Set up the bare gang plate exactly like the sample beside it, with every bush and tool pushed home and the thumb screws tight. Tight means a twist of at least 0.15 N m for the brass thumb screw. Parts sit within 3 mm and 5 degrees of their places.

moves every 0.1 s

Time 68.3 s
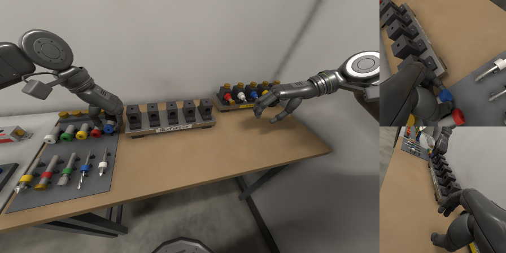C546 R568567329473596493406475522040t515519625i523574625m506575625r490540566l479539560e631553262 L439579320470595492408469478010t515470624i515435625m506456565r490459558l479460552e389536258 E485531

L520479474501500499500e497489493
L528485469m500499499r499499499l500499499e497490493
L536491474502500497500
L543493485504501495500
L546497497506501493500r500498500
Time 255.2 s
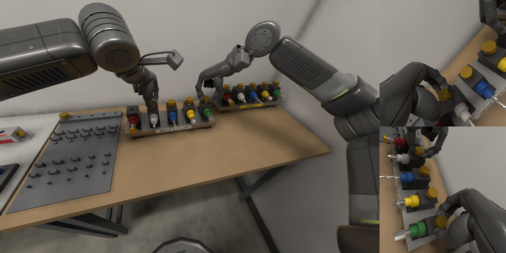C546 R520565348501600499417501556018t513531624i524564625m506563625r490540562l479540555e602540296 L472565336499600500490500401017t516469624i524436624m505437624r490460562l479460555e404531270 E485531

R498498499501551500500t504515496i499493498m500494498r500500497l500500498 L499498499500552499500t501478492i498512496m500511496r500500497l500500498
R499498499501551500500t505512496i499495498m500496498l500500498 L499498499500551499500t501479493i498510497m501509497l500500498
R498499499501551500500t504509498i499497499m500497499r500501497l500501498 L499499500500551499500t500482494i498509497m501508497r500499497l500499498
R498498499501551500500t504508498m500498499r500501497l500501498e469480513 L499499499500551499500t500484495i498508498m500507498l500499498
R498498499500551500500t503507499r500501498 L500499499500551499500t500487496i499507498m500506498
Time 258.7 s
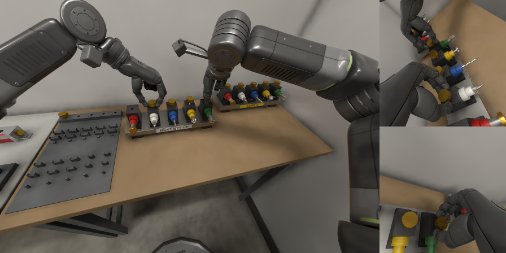C547 R520565348499600500509500600022t514527625i524564625m506565625r491540558l478540553e593528299 L473565336500600500408500461022t514472624i524434626m506435625r490459558l478460553e405542272 E485531

R500498498500451499500t500498500i500503500m500503500 L500498498500451500500t501502500i500497500m500497500
R501499499500451500500t500497499 L500499499500451499500t500503500
R501499500500450501500t500498500e517517494 L500499499501450499500t500502500e502474494
R500499500500450500500i500501500r500500502l500500502 L500499499501450500500i500499500r500500502l501500502
R500499499500450500500i500501500m500501500l501499504 L500498499500450500500r500502503l501502503
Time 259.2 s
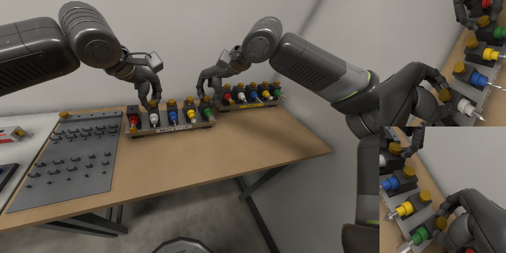C546 R520564348501600500426501567028t514524624i524567625m506568625r491540558l478540553e603537295 L472565336499600500476500403028t515474624i524431626m506432625r490459559l478460553e402530268 E485531

R500499499500450501500t501501500m500500501r499500506l501499507e487521513 L500498499500450500500t500499500i500502500m501500500r500501507l501501506
R500499500500448501500t501506500i500496500m500495500r499500507 L500499499500448500500t500498500i500503500m501502500r500501506
R500500500500446500500i500496500m500495500r499500505l500500503 L500499499500446500500t501488497i499507498m500505498r500499503l500499503e545484516
R498499499500458500500 L500499498500458500500t500498500i500504500m500502500r500500502l500500502
R498498498500481500500t500506499m500497499 L499498498500481501500t501493498i499504499m500502499l500500501
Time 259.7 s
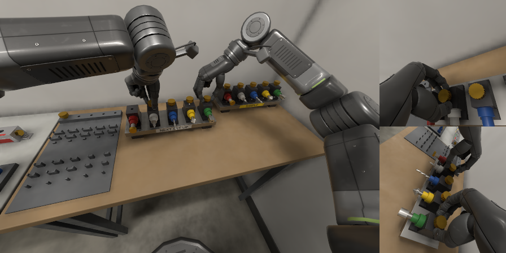C547 R520565348500600499401500483022t515528625i524565625m506564625r490540566l479539560e591544303 L472565336500600501561500421020t514471624i524436625m506435624r490460565l479461559e420521273 E485531

Rt501516495i499494498m500493497r500501498l500500498 Lt503480494i499510498m500508498r500500498l500500498
Rt502523492i499491497m499491496r500500497l501500497 Lt505467486i498515494m499514494l501500497
Rt502517494i499494498m499493497 Lt504471488m499511495r500500497
R499498498500515500500t502515496i499494499r500500497l501501497 L499499499500514500500t504473490i498514495m499510496r500500497l501499497
R499498498500537500500t502514496m500493498r500500497 L499499499499537499500t504476492i498512496m500509497r500500497e470506490
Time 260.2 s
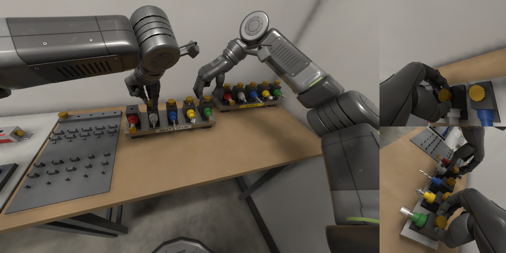C547 R520565348500600499401500488018t515530624i524564625m506563625r490540563l479539557e592544302 L472565336499600500558501418017t514469623i524437625m506438624r490460563l479461557e419521273 E485531

R499498498501550500500l500500498 L499498499499550499500t503479493i498511497m500507498l500500498
R499498499501552500500t502514496i499495498m500494498r500500497l500500498 L499499499500552500500t503482494i498509497m500506498r500500497l500500498
R499499499500550500500t502511497i499497499m500495498l500500498e513485489 L499499499501551499500t501488497i498507498m500503499l500500498
R499498499500550500500t502509498m500496499r500501497l500501498 L499499499500552499500t500492498i498506499m501502500r500499497l500499498
R499498499500551500500t502508498i500498500m500497499l500501498 L500499499500551499500t500494499i499505499m501501500l500499498e484526497
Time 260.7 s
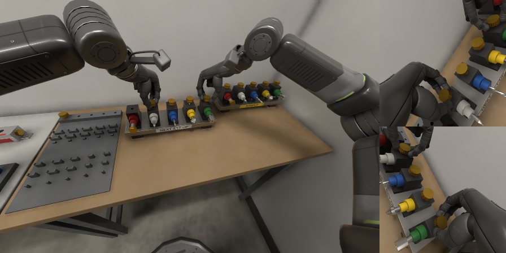C547 R520564348500600499431501572019t514530624i523564625m506563625r490540559l479540553e603538295 L472564336499600500468499405018t516470624i524436625m506437624r490460559l479460553e402531268 E485531

R499498499501550500500 L500499499500549499500
R499498499501550500500r500501499l500501499 L500499498500549499500t500495499i499505499r499499499l500499499
R498499499500552499500t501507498r500502499 L500499498500552499500i499504499m500501500r499498499e517529517
R498499499500552499500t501506499i499498499m500498499r500501500 L499499499501552499500t500497499i499503499r500499500
R499498499501535499500t501502500i500499500m500499500 L499500499501535499500t500498500i500501500m500501500
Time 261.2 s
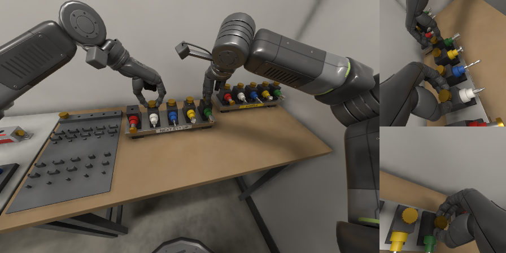C546 R520565348499600500518501598020t514529624i524564625m506563625r490542557l478542552e591530301 L473565336500600500405500469019t515471624i524436626m506436625r490458557l478459551e406544274 E485531

R499498499501510499500t501500500i500501500m500501500r500499500l500499500 L499499498501511500500t499500500i500499500m500500499r501501500l500501500
R500498499500483499500t501499500i500502500m500501500r500499500 L499499498500482501500t500501500i500499500m500499500r500501500
R500499499500461499500t501498500i500503500m500502500e526511490 L499500499500460501500t500502500i500498500m500498500
R500499499500451500500t501498500i500503500m500502500 L499499499500451500500t500502500i500497500m500498500
R500499499500449500500t500497500i500503500m500504500 L500498499500449500500t500503500i500496500m500497500
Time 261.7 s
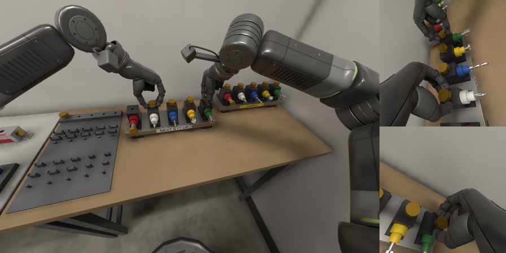C546 R520565348500600500481500598025t514527625i524567625m506566625r490541557l478541552e598533298 L472565336500600500422499437024t515473625i524433626m506434625r490459557l478459552e401542270 E485531

R500499499500449500500r500500501l501500501 L500499499501449500500t500503500m500497500e498477494
R500499500500449501500r500500504l501499504 L500499499501449500500m500498500r500500502l501500501
R500498500500449501500r500499503l501499503e501513502 L500498499500449500500r500502503
R500498499500450501500t501500500r500499506 L500498499500450500500i500501500r500501506l501501505
R500499499500449501500t501506500i500497500m500496500r500500506l500499505 L500498499501449500500t500495500i500506500m500504500r500500507l500501507e533479512
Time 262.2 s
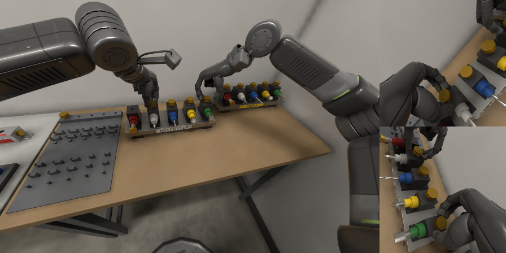C546 R520565348500600500409500542029t514524625i524568625m506569625r491540561l479540555e602541297 L472565337500600500505500400030t515475625i524430626m506431625r490460560l479460553e407529271 E485531

R500500499500447500500i500496500m500495500 L500499499500447500500t500494500m500505500
R499499499500452500500i500496500m500495500 L500499499500452500500
R498499499500472500500t500505499i500498500m500498499 L500499498500472501500t501495499i499503499m500501500
R498499499501499500500t500513496i499496499m500496498r499500497l500501498e498497501 L499499498499498501500t502489497i499505498m500502498r500500498l501500498e504497500
R499498498501527499500t501517494i499494498m500495497l501500497e520495489 L499499498499526500500r500500497e479502492
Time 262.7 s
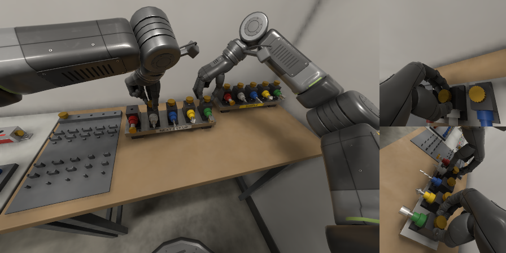C546 R520565348500600500401500484021t516529625i524565625m506564625r490541566l478539559e592544303 L472565336499600500561500421020t515472625i523437625m506436625r490459565l479461559e420524275 E485531

R499498498500545499500t501515495l501501497 L499498498500546500500
R498498498500551500500t502515496i499493498m500493498r500500497l501501497 L499498499500552499500t501488496i499506498m500504499r500500497l501500498
R498498499501551501500t503517495i499492498 L499498499500552499500t501485495i499509497m500506498r500500497l500500498e467520488
R499498499501551501500t504520494i499492498m500492498r500500497l500500498 L499498499500551499500t500484495l500500498
R499498499500550500500t504518494i499494498m500494497r500501497l500500498e499483497 L499498499500551499500t500483495i499510497m499507498r500500497l500500498
